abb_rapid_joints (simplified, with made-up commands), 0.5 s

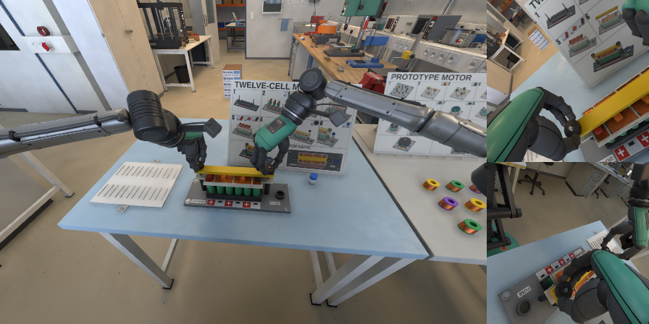R joints 95 28 -85 78 121 -81 -70, 493 -23 124, 1 -2 -100, -47 88 -2, 20, tips 13 29 124, 24 64 125, 6 63 125, -10 41 57, -21 40 52. L joints 100 63 -91 125 58 -74 66, 491 178 125, 0 1 -100, -100 1 0, 21, tips 16 -28 124, 24 -64 126, 6 -63 125, -9 -41 57, -21 -40 52. Torso joints 243. Base. Head 6 35. Camera 143 10 452, 74 8 -67, 10 -99 -1
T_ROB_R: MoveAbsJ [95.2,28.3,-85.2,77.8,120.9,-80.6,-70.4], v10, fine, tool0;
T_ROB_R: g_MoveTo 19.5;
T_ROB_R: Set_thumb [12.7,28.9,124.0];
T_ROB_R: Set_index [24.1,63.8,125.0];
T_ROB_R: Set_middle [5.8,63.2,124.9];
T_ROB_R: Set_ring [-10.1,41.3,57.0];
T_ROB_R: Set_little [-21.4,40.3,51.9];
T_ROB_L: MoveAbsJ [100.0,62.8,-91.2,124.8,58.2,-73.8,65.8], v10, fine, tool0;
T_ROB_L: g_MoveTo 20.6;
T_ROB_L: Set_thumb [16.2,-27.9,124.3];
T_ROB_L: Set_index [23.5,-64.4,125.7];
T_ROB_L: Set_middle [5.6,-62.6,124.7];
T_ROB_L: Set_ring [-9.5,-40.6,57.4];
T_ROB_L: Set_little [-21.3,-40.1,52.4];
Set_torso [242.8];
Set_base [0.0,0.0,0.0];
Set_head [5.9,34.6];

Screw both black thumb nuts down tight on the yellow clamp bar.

T_ROB_R: MoveAbsJ [103.5,42.5,-95.2,103.8,98.6,-51.8,-8.2], v300, fine, tool0;
T_ROB_R: g_MoveTo 4.4;
T_ROB_R: Set_thumb [20.8,61.1,109.9];
T_ROB_R: Set_index [21.0,47.1,119.2];
T_ROB_R: Set_middle [5.3,47.9,117.8];
T_ROB_R: Set_ring [-10.1,42.3,56.0];
T_ROB_R: Set_little [-21.6,41.7,50.7];
T_ROB_L: MoveAbsJ [97.1,67.4,-87.7,114.0,91.7,-55.2,-2.6], v100, fine, tool0;
T_ROB_L: g_MoveTo 5.1;
T_ROB_L: Set_thumb [16.4,-55.0,114.4];
T_ROB_L: Set_index [21.6,-48.7,120.8];
T_ROB_L: Set_middle [5.6,-53.8,121.2];
T_ROB_L: Set_ring [-10.1,-43.3,55.6];
T_ROB_L: Set_little [-21.4,-41.5,51.0];
Set_torso [241.1];
Set_base [-0.1,0.0,0.0];
Set_head [5.9,34.5];
